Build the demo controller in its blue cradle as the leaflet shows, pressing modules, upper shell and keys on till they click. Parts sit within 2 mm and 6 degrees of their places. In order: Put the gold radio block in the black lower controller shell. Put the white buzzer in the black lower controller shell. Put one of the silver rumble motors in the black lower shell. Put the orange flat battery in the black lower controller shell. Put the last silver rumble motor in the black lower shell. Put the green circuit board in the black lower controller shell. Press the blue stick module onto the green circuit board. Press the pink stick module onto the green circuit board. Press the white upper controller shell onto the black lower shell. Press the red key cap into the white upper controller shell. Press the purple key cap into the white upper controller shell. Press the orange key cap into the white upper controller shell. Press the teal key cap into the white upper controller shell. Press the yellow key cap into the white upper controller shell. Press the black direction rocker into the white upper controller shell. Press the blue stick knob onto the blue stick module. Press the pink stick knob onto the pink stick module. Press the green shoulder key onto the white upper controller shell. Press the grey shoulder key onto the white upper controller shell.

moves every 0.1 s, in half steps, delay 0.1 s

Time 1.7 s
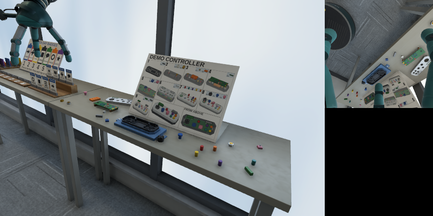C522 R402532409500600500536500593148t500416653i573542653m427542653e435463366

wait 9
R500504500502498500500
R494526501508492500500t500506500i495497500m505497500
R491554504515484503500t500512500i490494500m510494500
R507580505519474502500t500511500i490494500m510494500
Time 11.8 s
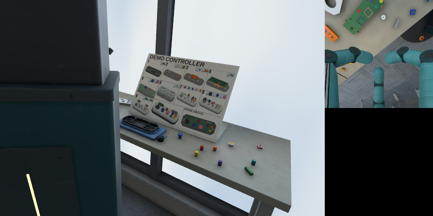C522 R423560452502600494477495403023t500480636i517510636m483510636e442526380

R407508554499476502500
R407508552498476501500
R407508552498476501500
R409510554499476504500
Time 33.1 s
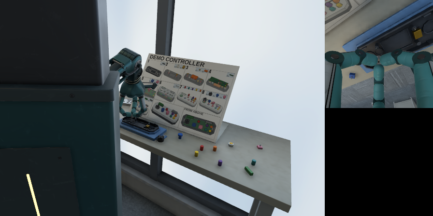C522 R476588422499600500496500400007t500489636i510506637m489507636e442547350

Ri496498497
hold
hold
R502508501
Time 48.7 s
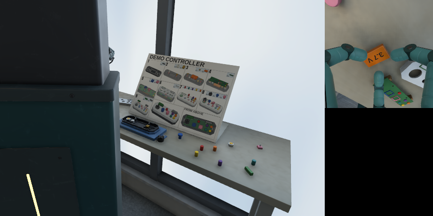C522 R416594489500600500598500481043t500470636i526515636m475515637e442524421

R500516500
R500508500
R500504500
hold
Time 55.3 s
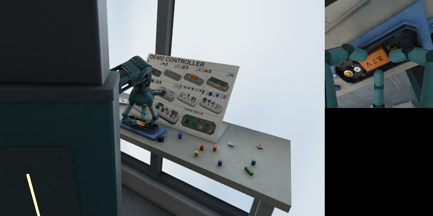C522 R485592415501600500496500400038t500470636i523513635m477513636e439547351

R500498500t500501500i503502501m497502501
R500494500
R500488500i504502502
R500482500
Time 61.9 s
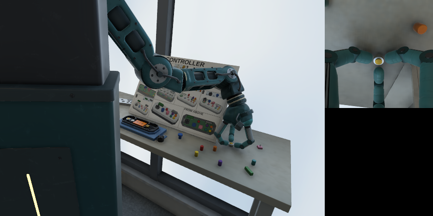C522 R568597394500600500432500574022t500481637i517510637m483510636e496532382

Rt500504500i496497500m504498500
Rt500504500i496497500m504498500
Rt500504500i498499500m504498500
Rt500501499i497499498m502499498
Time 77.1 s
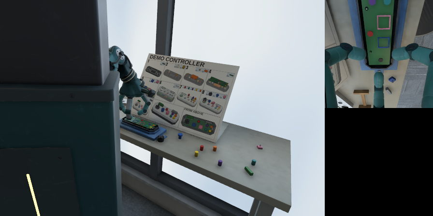C522 R475588422498600501411499454049t500467638i528516637m472516638e447547351

hold
R494480500500496500500t500506499i495497499m505497499
R482464503500490500500t500511499i490495500m510494499
R455470512500480500500t500501499i499499499m501499499
R428490518498472499500t500505498i494496497m506496497
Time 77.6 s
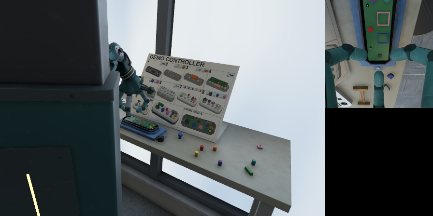C522 R473584422498600501413499451039t500473637i524514637m476514637e447548352

R413506520499468498500t500504500i496498500m504498500
R410516521501468498500t500503499i497498499m503498499
R420528518500470500500t500503498i496498498m504498498
R435538514500474500500t500499500i500500501m500500501
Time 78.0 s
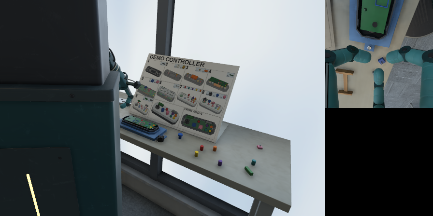C522 R457584426500600501425500434029t500477636i519511636m480511636e450548352

R460540509499482502500t500501500i498499500m502499500
R482534505499490502500t500500501i500500501m500500501
R498520501i499499499m501499499
R500508500t500503499i496498498m504498498
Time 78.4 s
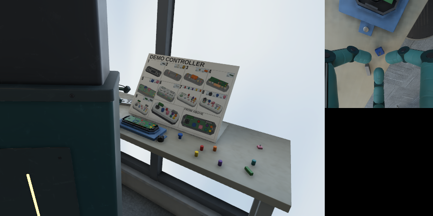C522 R448591428500600500435500424026t500478636i518510636m482510636e452548353

Rt500501501i501500501m500500501
hold
R500502500
R501514498500506500500
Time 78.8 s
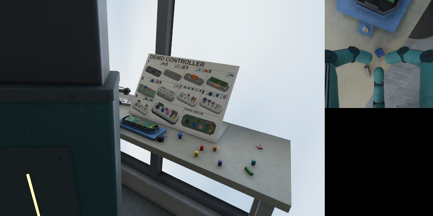C522 R447592428500600500435500424025t500479637i518510636m482510637e452548352

R501528498500512500500
R500528500
R499520502
R500510500
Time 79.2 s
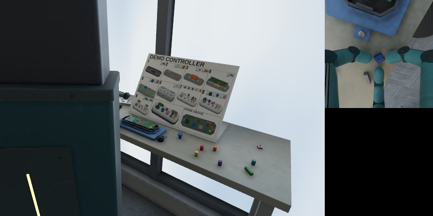C522 R448597428500600500431500428025t500479637i518511636m482510637e452548352

hold
hold
hold
Rt500505500i496498500m505497500
hold
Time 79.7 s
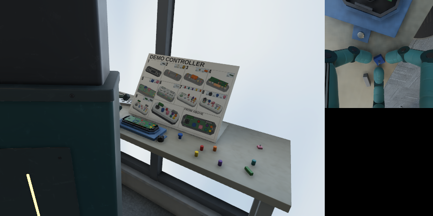C522 R448598428500600500431500428025t500479637i518511636m482510637e452548352

Rt500505500i496497500
Rt500504500i496497500m505497500
Rt500504500i496497500m505497500
Rt500499500i496497500m500500499
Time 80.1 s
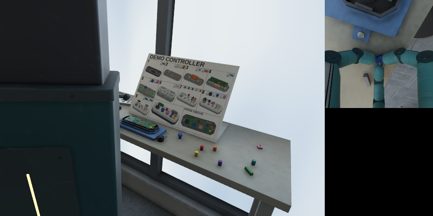C522 R448598428500600500431500428014t500484637i513508637m487507637e452548352

Rt500502498i497499498m503498497
Rt500504496i496497495m506497495
Rt500504497i497498496
Rt500503498i497498498m505497497
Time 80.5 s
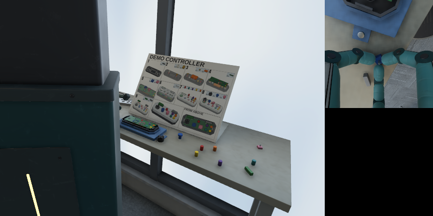C522 R448598428500600500431500428013t500484637i512507636m487507637e452548352

hold
hold
R502486501500502500500
R506470500500508500500
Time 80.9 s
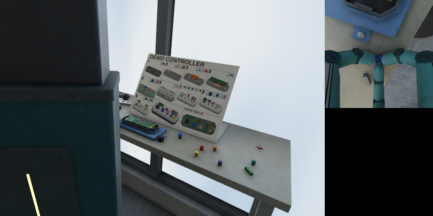C522 R448598428500600500431500428013t500484637i512507636m487507637e452548352

R528452492500524500500
R551448482500542500500
R573456474500556500500
R586468471498562499500t500504498i496498497m506496496
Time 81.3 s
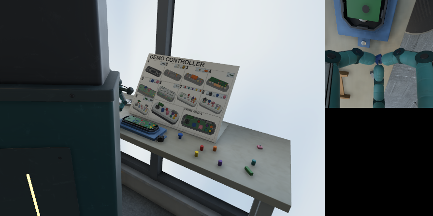C522 R455588426499600501417500444013t500484637i512507636m487507637e451548352

R593476469498564499500m506496496
R593480469499562498500m506496496
R577492473499556498500m506496495
R558504480499546498500t500504497m506495495
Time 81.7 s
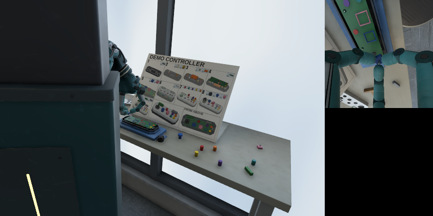C522 R475584419499600500401499489013t500484637i512507636m487507637e448548355

R534516489498530499500
R514522496500514500500
R502516501501506498500
Rm506495495
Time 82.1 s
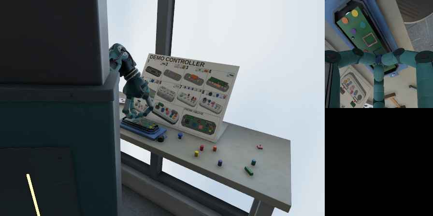C522 R479587417500600500400500504013t500484637i512507636m487507637e448548356

R500500500m506495495
Rm506495495
Rm506495495
R500506500500496500500m506495495
R500510500500494500500m506495495
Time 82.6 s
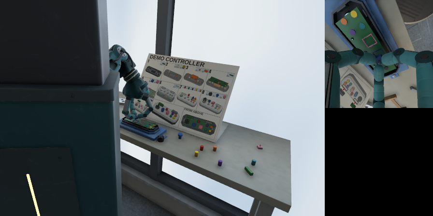C522 R479587417500600500400500504013t500484637i512507636m487507637e448548356

R500512500m506495495
R500510500m506495495
R500508500m506495495
R500508500m506495495
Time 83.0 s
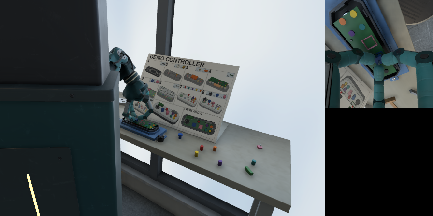C522 R479589417500600500400500502013t500484637i512507636m487507637e448548355

R500506500m506495495
R498506499m506495496
Rm506495496
R499506498t500504498m506495496
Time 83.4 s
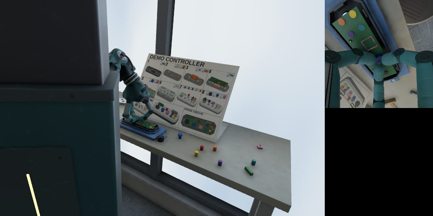C522 R479590417500600500400500502013t500484636i512507636m487507637e448548355

R500506500m506495496
Rm506495496
Rm506495496
Rm506495496
Rt500503499i497498499m504496497
R500502500t500501499i499499499m502499499
R500500500t500499500i501500500m499500500
R500498500t500498500i501501500m499501500
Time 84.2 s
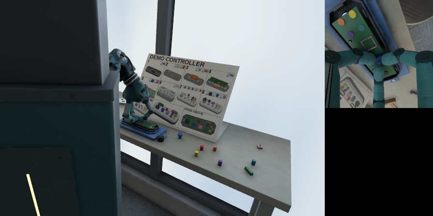C522 R479590417500600501400500501013t500484636i512507636m487507637e448548355

R500492500t500497500i502501500m498501500
R501480498502504501500t500496500i504502500m495503500
R502472499502510499500t500496500i505503500m495503500
R514470496507530496500
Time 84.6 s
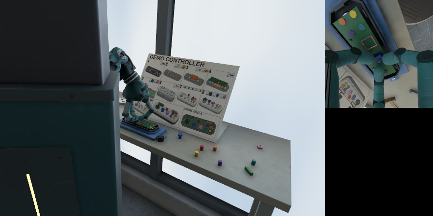C522 R479589417500600501400500502018t500481636i514508636m485509637e448548355

R527474493511550491500
R539482489516562488500
R544492486518564489500
R549500483518562489500
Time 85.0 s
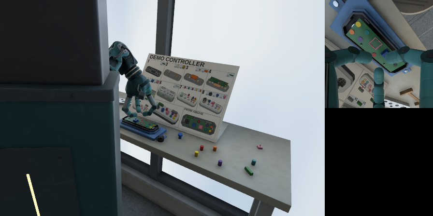C522 R484583416507599508406504533026t500479636i518511636m481511637e448548357

R551504482520562489500
R554506481522562490500
R554510479524562490500
R556512479526562491500
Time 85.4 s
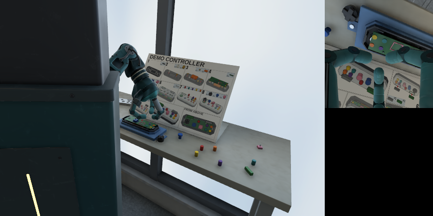C522 R495584413519597517429502571026t500479636i518511636m481511637e447548358

R556512479527562493500
R556512479528562496500
R556512479528560498500
R554512479530558498500
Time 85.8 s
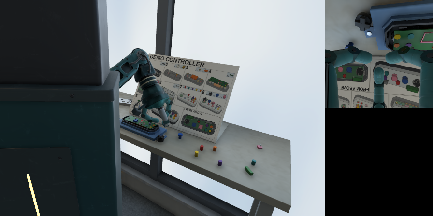C522 R507586409532592524467488594026t500479636i518511636m481511637e447548359

R554510479531558501500
R553510476532558503500
R553510476534558506500
R551510477533556508500
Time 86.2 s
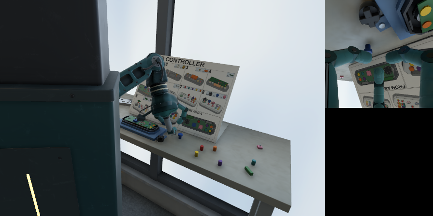C522 R519588404543586528508466594026t500479636i518511636m481511637e449548361

R548508479533556510500
R547508476533556510500
R549506477534556512500
R548504479533556514500
